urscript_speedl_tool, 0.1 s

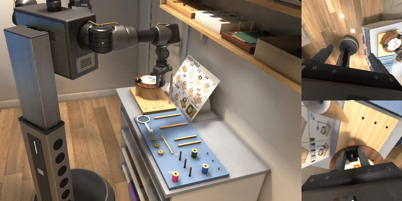R 97 790 1598, 0 100 0, -65 0 -76, 36. L -412 431 1726, 0 100 0, 99 0 -13, 110. Base. Camera 930, 2 50 87, 100 -5 0

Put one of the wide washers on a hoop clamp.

speedl(in_tool([0.000, 0.006, -0.072, 0.00, 0.00, 0.00]), a=5) # right
rq_move(171) # right
speedl(in_tool([0.000, 0.000, 0.000, 0.00, 0.00, 0.00]), a=5) # left
rq_move(0) # left
set_base([0.000, 0.000, 0.00])
